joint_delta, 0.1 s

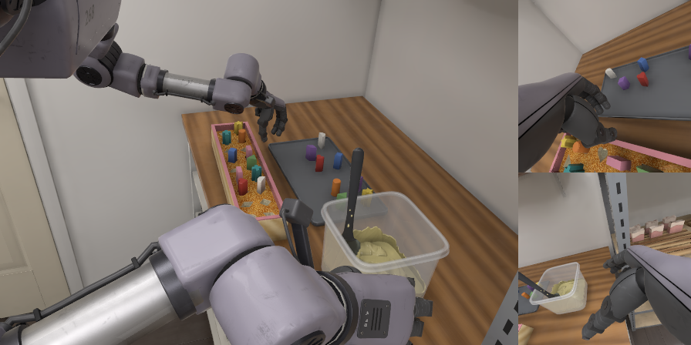R joints -22 40 135 50 -50 50, 393 -232 297, 4 73 -68, 99 -12 -7, 96, tips 15 -12 123, 26 105 124, 5 106 125, -16 106 122, -40 102 103. L joints -24 23 107 -12 -64 64, 332 455 116, -2 1 -100, -67 -74 1, 34, tips 15 -22 124, 23 -72 125, 5 -72 126, -11 -40 66, -27 -37 59. Torso joints 754. Base. Camera 255 -588 698, 4 83 -56, 100 -3 3

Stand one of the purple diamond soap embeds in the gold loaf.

R501499500501499499500t500500500 L589530420586557378501t500500500i500500500m500500500r500500500l500500500 B500500500
